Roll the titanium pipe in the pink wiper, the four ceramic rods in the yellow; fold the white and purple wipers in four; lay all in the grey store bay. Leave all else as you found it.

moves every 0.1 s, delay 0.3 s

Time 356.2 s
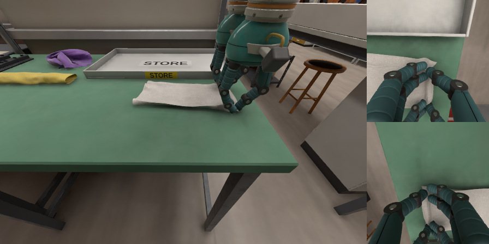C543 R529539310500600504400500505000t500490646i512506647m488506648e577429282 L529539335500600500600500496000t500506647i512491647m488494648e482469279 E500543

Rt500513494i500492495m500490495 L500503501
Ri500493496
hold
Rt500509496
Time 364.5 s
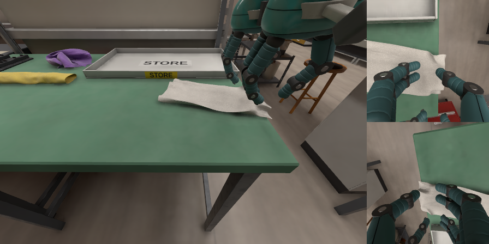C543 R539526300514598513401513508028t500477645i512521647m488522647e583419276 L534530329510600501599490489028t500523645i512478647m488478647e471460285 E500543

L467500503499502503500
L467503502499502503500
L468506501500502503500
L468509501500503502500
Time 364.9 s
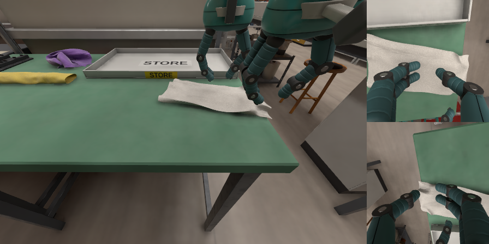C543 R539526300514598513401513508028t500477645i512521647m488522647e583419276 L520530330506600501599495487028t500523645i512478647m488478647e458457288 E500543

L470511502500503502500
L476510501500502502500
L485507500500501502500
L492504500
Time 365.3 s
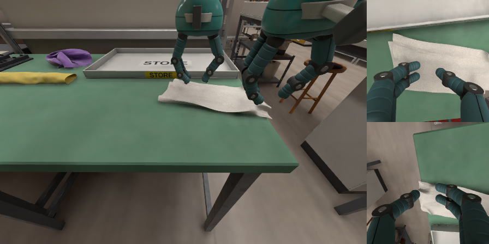C543 R539526300514598513401513508028t500477645i512521647m488522647e583419276 L505533330502600501599498483028t500523645i512478647m488478647e446457290 E500543

hold
hold
hold
L500503500
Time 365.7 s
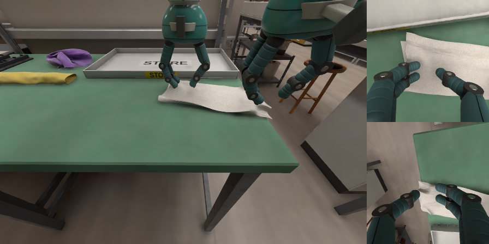C543 R539526300514598513401513508028t500477645i512521647m488522647e583419276 L500536330500600501598500482028t500523645i512478647m488478647e441457290 E500543

L500506500
L501508500
L501507500
hold
hold
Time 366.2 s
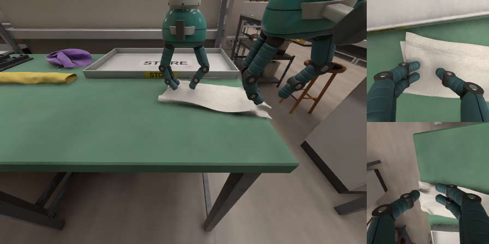C543 R539527300514598513401513508028t500477645i512521647m488522647e583419276 L499538330500600500598500482028t500523645i512478647m488478647e441458290 E500543

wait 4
L500501500
hold
L500502500
L499502499
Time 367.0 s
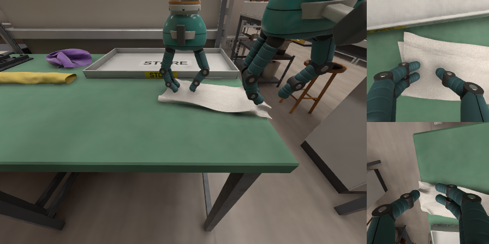C543 R539526300514598513401513508028t500477645i512521647m488522647e583419276 L500539330500600501598500482028t500523645i512478647m488478647e442459290 E500543

L497502498499499500500
L494502496499498500500
L491501494500498500500
L490501493500497500500
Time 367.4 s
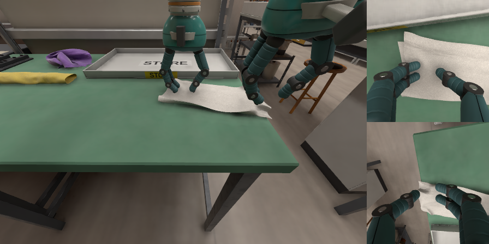C543 R539526300514598513401513508028t500477645i512521647m488522647e583419276 L499539330500600501598500482027t500523645i512479646m488478646e441460290 E500543

L489501493500497500500i500499501
L489501493500497500500
L489501493500497500500
L489501494499497500500i500498501m500499501
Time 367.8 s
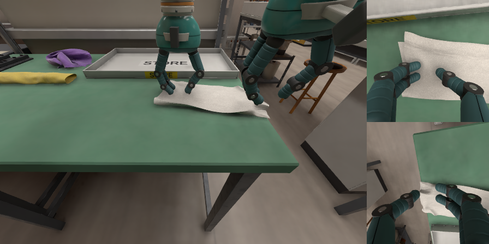C543 R539527300514598513401513508028t500477645i512521647m488522647e583419276 L496539328500600500599500486027t500523645i512479646m488479646e438459290 E500543

L491502495499497500500
L493502496
L495501497500499500500i500497501
L497501498500499500500
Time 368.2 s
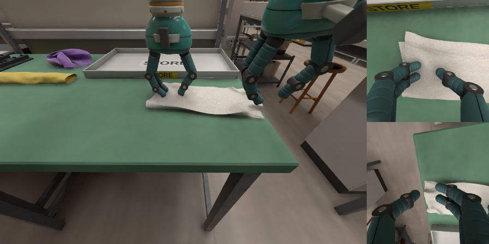C543 R539527300514598513401513508028t500477645i512521647m488522647e583419276 L492539325500600500600500490027t500523645i512480646m488479647e432457290 E500543

L498501499
hold
Li500497501
hold
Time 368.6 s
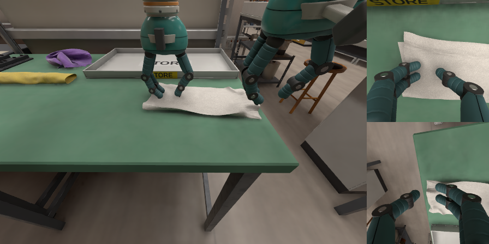C543 R539527300514598513401513508028t500477645i512521647m488522647e583419276 L490539324500600500600500492027t500523645i512479647m488479647e430457289 E500543

R499500500501500501500 L500498500
R497500501501500502500 L501491500
R495501502500500503500 L507485502i500499500
R494502502500501504500 L516484504i500501499
R493503502500501504500 L523487505i500502499
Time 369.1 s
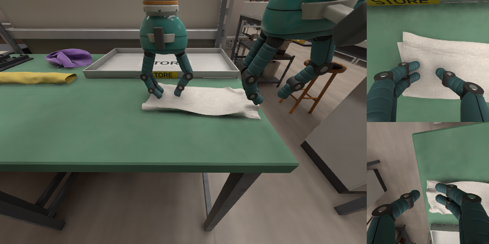C543 R539527300513598514401512508028t500477645i512521647m488522647e583419276 L490539323500600500600500492028t500523645i512477647m488478647e429456289 E500543

R493503503500500505500 L527491506499501500500
R493504503500500505500 L528494506
R494504503501501505500 L529496506
R493504503501501504500 L530497504
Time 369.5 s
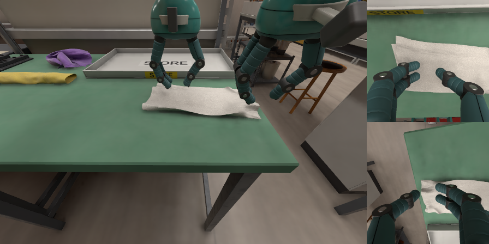C543 R535528302506599514400505508028t500477645i512521647m488522647e585420276 L499532326500600500600500491028t500523645i512478647m488478647e438454290 E500543

R494505503500500503500 L529499502
R494506504 L529501501
R494506504500500501500 L529503500
R495507503 L529505500
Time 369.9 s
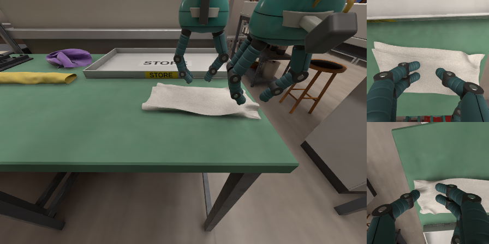C543 R532529303501599515400500509028t500477645i512521647m488522647e586422277 L510531328500600499600500491028t500523645i512478647m488478647e448456290 E500543

R495507503 L529507500
R496507503 L525507499
R497505503 L518506499500501500500
L511504500
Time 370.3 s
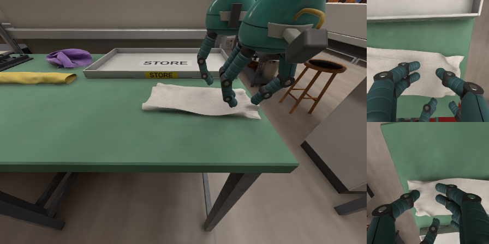C543 R530532305500599514400498509028t500477645i512521647m488522647e583425279 L524533328500600499600500491028t500523645i512478647m488478647e465460287 E500543

R499501501
hold
hold
hold
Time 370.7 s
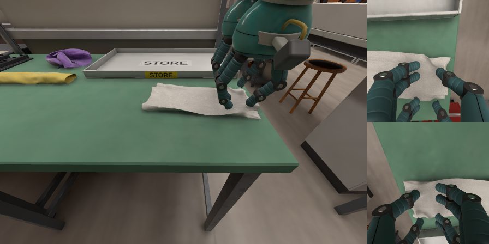C543 R529534305500599514400498509028t500477645i512521647m488522647e582426280 L530534328500600499600500490028t500523645i512478647m488478647e472462284 E500543

hold
R502501500 L501502500500499500500
R503502501499499500500 L502503500
R504504501499498500500 L503505500499498500500
R505505501499498500500 L503505500
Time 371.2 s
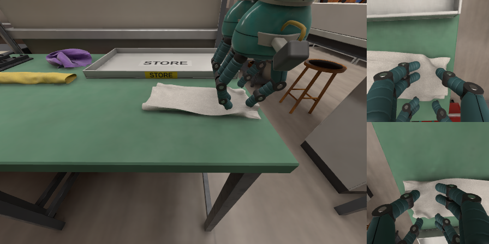C543 R529534305500599515400498509028t500477645i512521647m488522647e582426280 L530534328500600499600500490028t500523645i512478647m488478647e472462284 E500543

R506505501499498501500 L503506499499498501500
R506505502500498501500 L503506500499497501500
R506505502500497500500e502500499 L503506500499497500500
R505505501499497500500 L503506500499498500500
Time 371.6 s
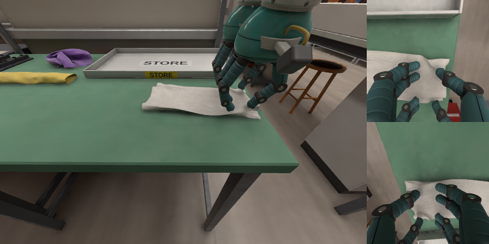C543 R531535306499599513400498507028t500477645i512521647m488522647e584428280 L531536328500600498600500493028t500523645i512478647m488478647e474464283 E500543

R503504501 L503504500499499500500
R503504501 L502504500499499500500
hold
hold
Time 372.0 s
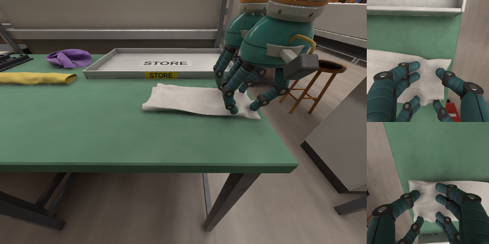C543 R533538307498599512400497503028t500477645i512521647m488522647e585429280 L532539328499600497600501497028t500523645i512478647m488478647e478467281 E500543

hold
L501502500t500500501i500500501
R500501500
R500503501
R500503501
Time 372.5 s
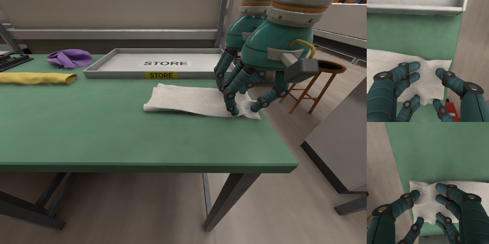C543 R534539307498599512400497503028t500477645i512521647m488522647e586430280 L532539328499600496600501498027t500523645i512479646m488478647e480468280 E500543

R500503501
hold
Ri500501500 L500503500
Lt500501500
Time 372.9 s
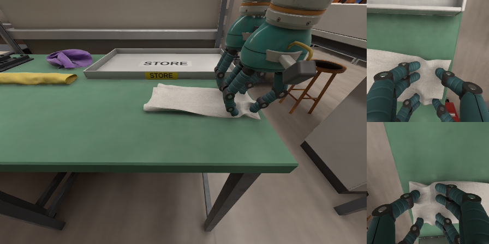C543 R533539307498599512400497503027t500477645i512521646m488522647e586430280 L532539328499600496600501498027t500522646i512479647m488478647e481468280 E500543

hold
Rt500500501i500502501
hold
Rt500504501i500496501m500495500 Lt500495500i500505500m500506499
R501502500i500496500 L501502500
Rt500505500i500495500m500494500 Lt500495500
Rt500505500i500495500m500494500 L500502500t500495500i500504500m500505500
Rt500505500i500495500m500494500 Lt500495500i500504500m500504500
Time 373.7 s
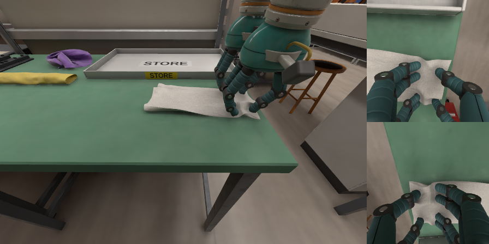C543 R533539307498599512400498503024t500479646i512520647m488520647e585430280 L532539328499600496600501498023t500521646i512481646m488480647e481468280 E500543

R500502500t500505500i500495500m500494500 Lt500495500m500504500
Rt500505500i500495500m500494500 Lt500495500i500503501m500505500
Rt500505500i500495500m500494500 Lt500495500i500503501
Rt500505500i500495500m500494499 Lt500495500i500504500m500505500
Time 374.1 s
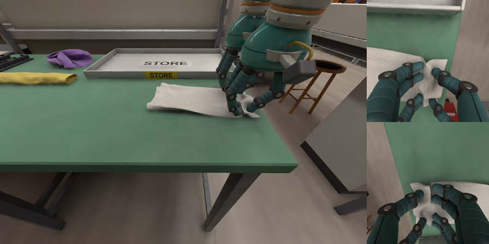C543 R534539307498599512400497503012t500485645i512515647m488513647e586430280 L533539328499600496600501497012t500515645i512486646m488486646e480468280 E500543

Rt500505500i500495500m500494499 Lt500495500i500505500m500505500
R501503500t500505500i500496500m500494499 Lt500499500i500501500m500506500
Rt500501500i500495500m500494500 Lm500506499
Ri500495500m500494499 Lm500506499
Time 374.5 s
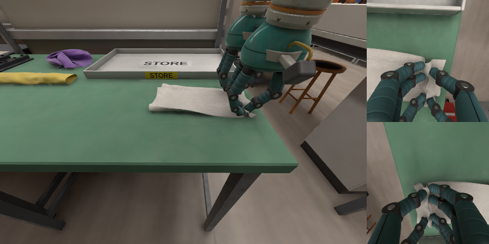C543 R534539307498599512400497503001t500490646i512509646m488507647e586430280 L533539328499600496600501498006t500511646i512487647m488489647e480468280 E500543

Ri500494500m500494499 Lt500499499m500506499
R501503500i500496500
Rt500509497i500495498m500493497 Lt500496498i500503499m500502499
Rt500515493i500491495m500489494 Lt500490496i500507497m500505497
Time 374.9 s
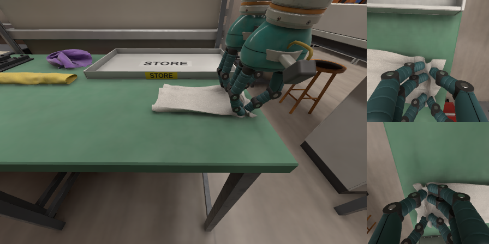C543 R533539307498599512400497503000t500489647i512507647m488504648e586430280 L533539328499600496600501498004t500512646i512487647m488495647e480468280 E500543

Rt500519491i500488494m500486493 Lt500485493i500511496m500509495
Lt500484493i500512495m500510495
R501502500
hold
L500503501
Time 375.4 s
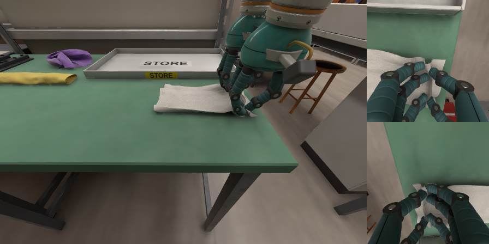C543 R533539307498599512400497503000t500490646i512505646m488504648e586430280 L533539328499600496600501497000t500510645i512487646m488497646e480468280 E500543

R500503500
hold
hold
hold
R501503500
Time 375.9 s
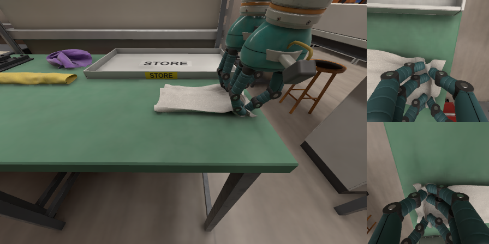C543 R534539307498599512400497503000t500490646i512505646m488503648e586430280 L533539328499600496600501498000t500510645i512487646m488497646e481468280 E500543

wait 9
R500501500499499499500 L499501500
R500497500499499498500 L499497500500500499500
R499493500500500497500 L499493501500500498500
R498489500500500496500 L498489501500500497500
R496489499500500496500 L496488500500500496500
R495489500500500496500 L495489500500500496500
R494490500500500496500 L494490501500500496500
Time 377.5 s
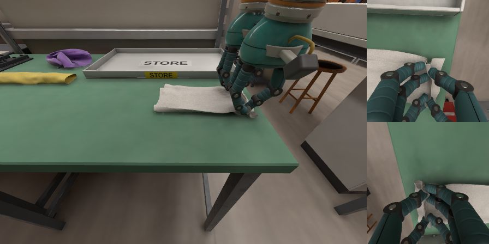C543 R533537307501599512400501502000t500491646i512504646m488503647e584428280 L532537328501600496600499497000t500509645i512487646m488497646e476465282 E500543

R494491500500500496500 L494490501500500496500
R495493500500500497500 L495492500500500497500
R496496500500500498500 L496495500500500498500
R498499499
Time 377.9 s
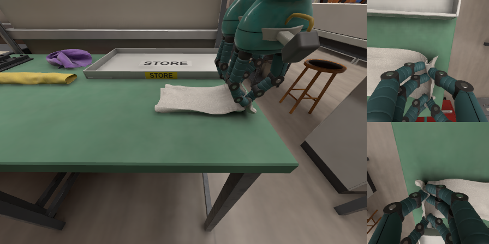C543 R531532307507599512400507502000t500491646i512504646m488503647e580425280 L530532328507600497600493497000t500509645i512487646m488497646e467461286 E500543

L499500500499500499500
hold
R500500500
hold
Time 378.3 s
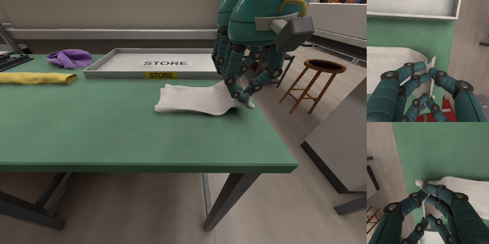C543 R530530307510599512400510502000t500491646i512504646m488503647e578424280 L529530328510599497599490497000t500509645i512487646m488497646e465460287 E500543

hold
L500502500
hold
hold
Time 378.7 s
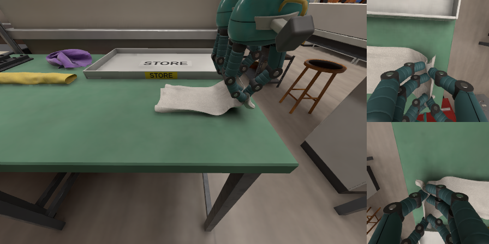C543 R530530307510599512400510502000t500491646i512504646m488503647e578424280 L529530328510599496599490497000t500509645i512487646m488497646e464460287 E500543

hold
R497498500500500498500 L497498500500500499500
R494495500501500497500 L494494501500500498500
R489492500501500496500 L490492501500500496500
R487491500500500495500 L487491501500500494500
